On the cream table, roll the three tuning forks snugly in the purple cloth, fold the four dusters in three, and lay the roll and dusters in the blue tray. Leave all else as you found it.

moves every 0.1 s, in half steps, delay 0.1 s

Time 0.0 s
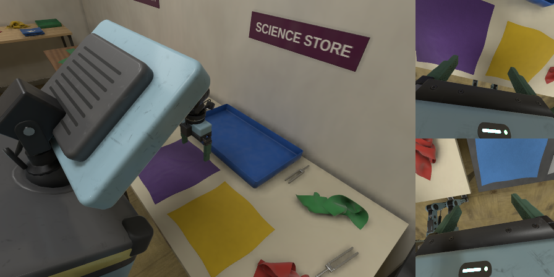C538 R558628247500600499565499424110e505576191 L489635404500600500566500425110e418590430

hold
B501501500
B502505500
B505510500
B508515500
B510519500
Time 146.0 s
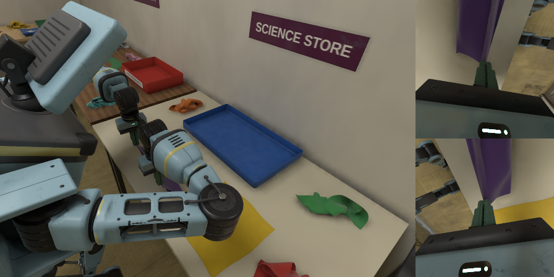C538 R457662386500600500584500554002e505613326 L423662440500600500416500446002e365597490

R477532485 L477532485e496510501
R480532486 L480532488
R482530487 L483530489
R486528491 L484528491
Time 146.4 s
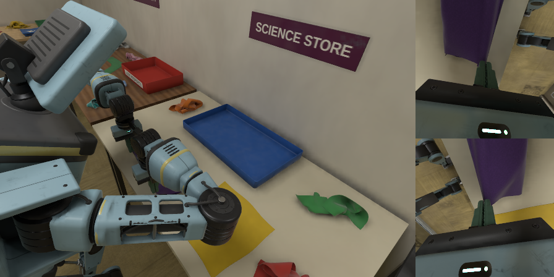C538 R454668383500600500584500554002e504617326 L419668438500600500416500446002e365600490

R488528492 L486526492
R491524493 L489524494
R492518495 L492518497
hold
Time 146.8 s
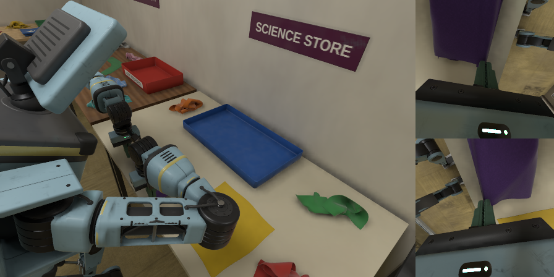C538 R451673382500600500584500554002e504620326 L417673436500600500416500446002e364603490

L498504501
R502500499
L500500500
hold
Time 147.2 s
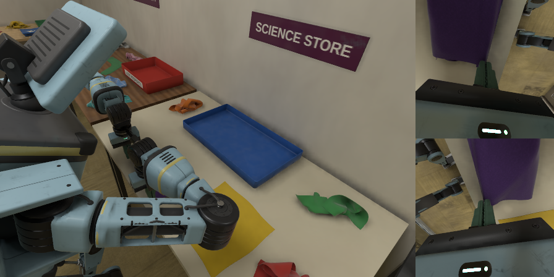C538 R451674382500600500584500554002e504620326 L417674436500600500416500446002e364603490

hold
hold
R500502500502500495500 L500502500503500497500
R500504500505500492500 L500504500505500492500
R500506500506500489500 L500506500506500489500
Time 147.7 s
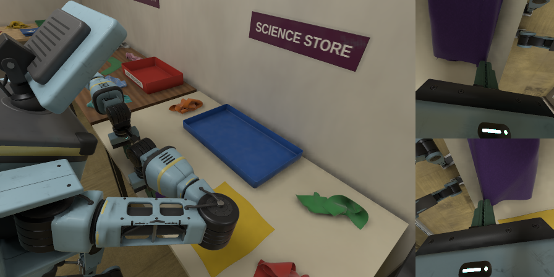C538 R451674382503600502584497554002e504621326 L417674436503600502416503446002e364604490

R500508500508500486500 L500508500508500488500
R500508500509500486500 L500508500510500488500
R502508499509500486500 L500506500509500486500
R502506499508500486500 L500506500509500486500
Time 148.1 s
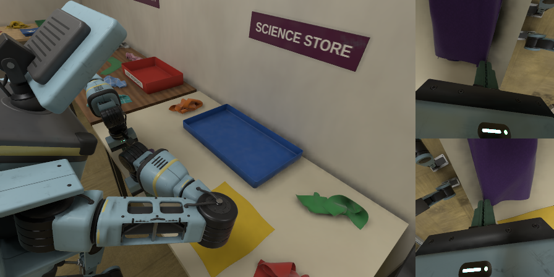C538 R452676382513599508583485553002e503622328 L417676436513599508417515446002e363605491

R500506500508500486500 L500506500508500486500e498502501
R500506500506500489500e498500511 L500506500506500489500
R500504500505500492500 L500504500505500492500
L500502500
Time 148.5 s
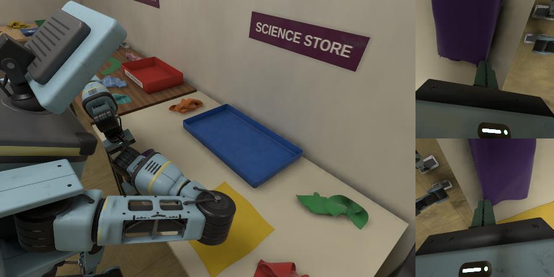C538 R452677382521597513582475552002e502622330 L417677436521597513419525447002e363606491

hold
hold
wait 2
R500500500500500500518 L500500500500500500518
hold
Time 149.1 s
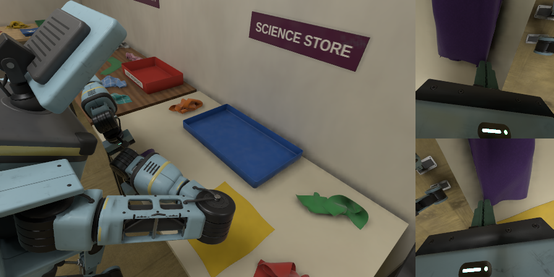C538 R452677382521597513581475552006e502623330 L417677436521597514419525447004e363606491

hold
hold
hold
hold
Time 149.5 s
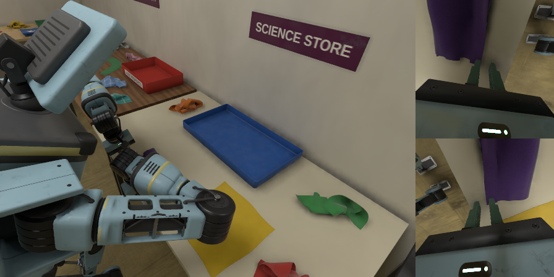C538 R452677382521597513581475552020e502623330 L417677436521597514419525447020e363606491

hold
R503486501496500506503 L501486502496500506500
R503472501492500512505 L501472502492500514505
R505466502489498517500 L503466503489500517500
R506466504488498520504 L505464502488500520504
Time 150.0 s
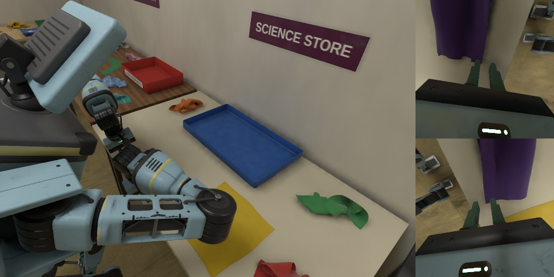C538 R452672382514599509583484554025e503619329 L418672437514599509417516447025e363602491

R507468508492500523500 L510468503485500517500
R508474514500500522508 L515476501482500509508
R510482532510500520500 L529482493478500498500
R511486551520500518508 L544486487473502491508
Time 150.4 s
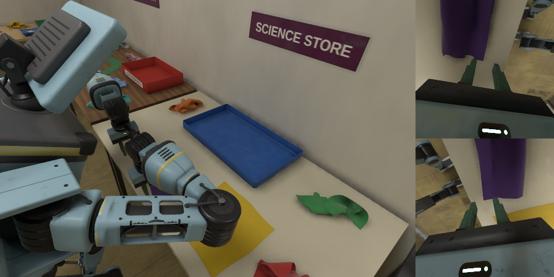C538 R453667385500600507584496554037e505617324 L420667437506600498416504446037e362600491

R511488568524500519500 L559488480472502487500
R511490579522500519507 L568490476473500487507e516512496
R508492576518500514500 L566492477481500490500
R507496568512500508500 L559496482488500492500
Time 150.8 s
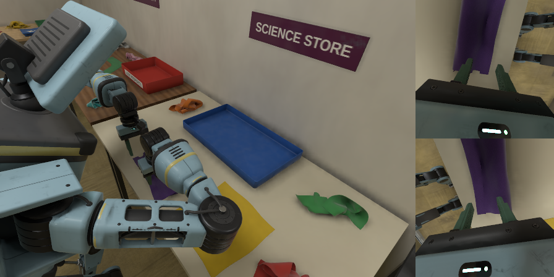C538 R456664400486597522584500554052e504619324 L433664433514597478416500446052e365603490

R503502557506500504500e495500536 L552502484
R500508549 L548508490497500499500
R498510539 L538510494
R498512529 L528512496
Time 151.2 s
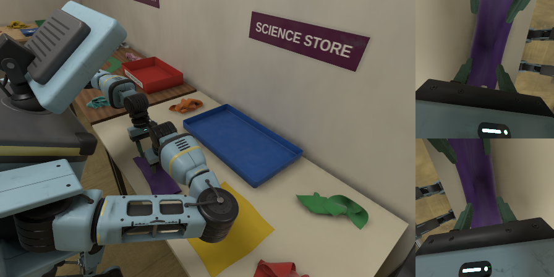C538 R456665412484595526584500554052e503620332 L444665430516595474416500446052e373605487

R499508515 L516508496
R500502504
hold
hold
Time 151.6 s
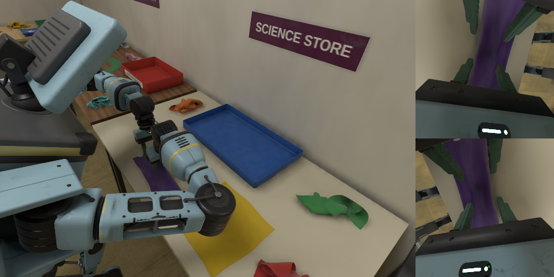C538 R456666414484595526584500554052e502621333 L447666429516595474416500446052e375606486

R500506500 L499504503
R500512500502500499497 L501510502499500498497
R499516498 L500516500
R497516499500500500497 L500518500500500500500
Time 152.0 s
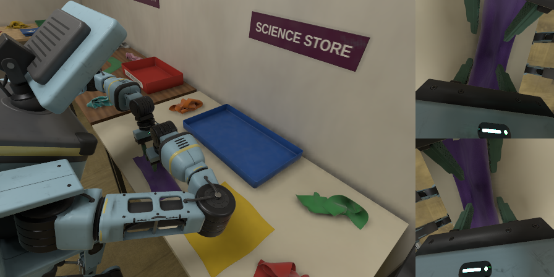C538 R456668414484595526584499554049e502622333 L447668429517595474416500446049e374607487

R497516499 L500516500
R499512498 L500512500
hold
R500502500
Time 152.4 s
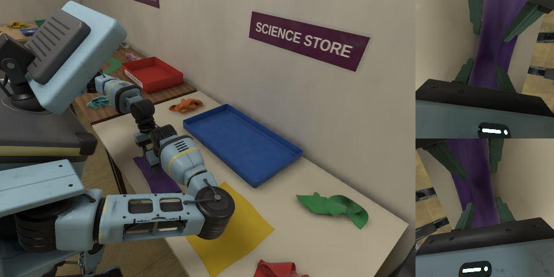C538 R456671414484595526584499554048e502623333 L447671429517595474416500446049e374609486

L500500500
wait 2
R500504500 L500504500
R500508500 L499508498
R500512500 L499512498
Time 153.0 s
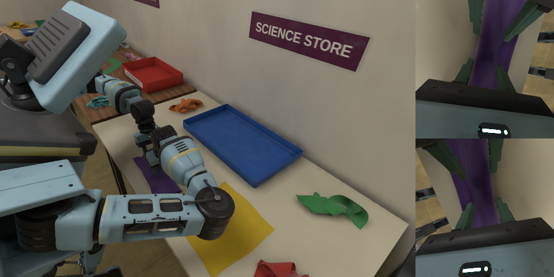C538 R456672414484595526584499554048e502624333 L447672429517595474416500446049e374609486

R500512500 L500512500
R500512500 L500512500
R500512500 L500510500
R500512500 L500510500
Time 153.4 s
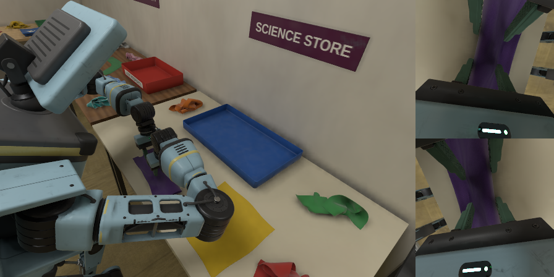C538 R456674414484595526584499554048e501625332 L447674429517595474416500446049e374611486

R500510500 L500512500
R500510500 L499512498
R500512500 L500510500500500500497
R500512500 L500510500500500500509
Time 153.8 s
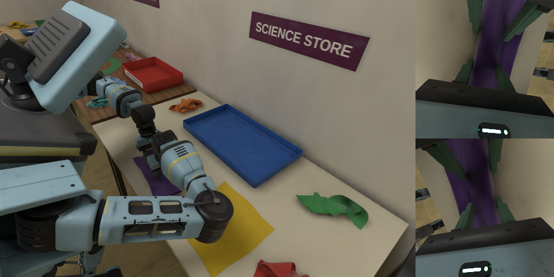C538 R456677414484595526584499554048e501626332 L446676429517595474416500446049e375612486

R500510500 L500510500
R500506500
hold
hold
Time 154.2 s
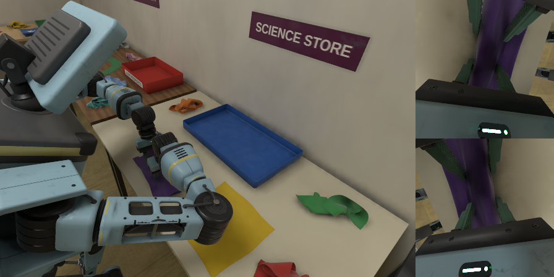C538 R456678414484595526584499554048e501627332 L446678429517595474416500446048e375613486

hold
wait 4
R500500500500500500497 L500500500500500500497
hold
L502502499
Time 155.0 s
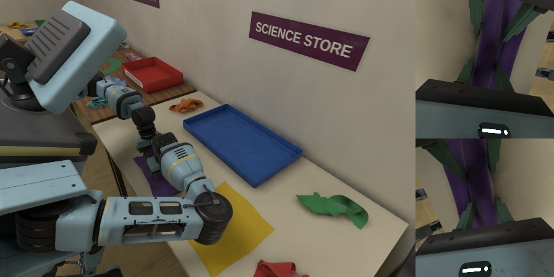C538 R456678414484595526584499554045e501627332 L447678429517595474416500446045e375613486

hold
L500500500
hold
R501500502500500500497 L500500500500500500497e504494499
Le504494499
